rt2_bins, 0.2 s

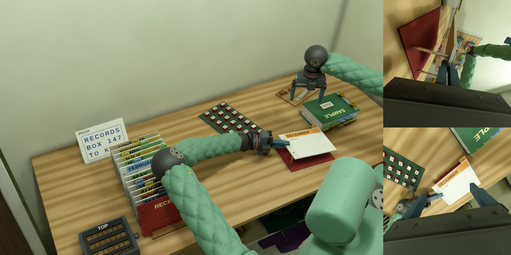R 550 -571 258, 0 0 -100, -75 -66 0, 102. L 528 -457 79, -68 -72 -10, -4 -9 99, 5. Base. Camera -101 680 1388, 52 -49 -70, -68 -73 -1

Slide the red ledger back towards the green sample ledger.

0 128 128 128 128 128 128 18 128 128 124 128 128 128 255 128 128 128
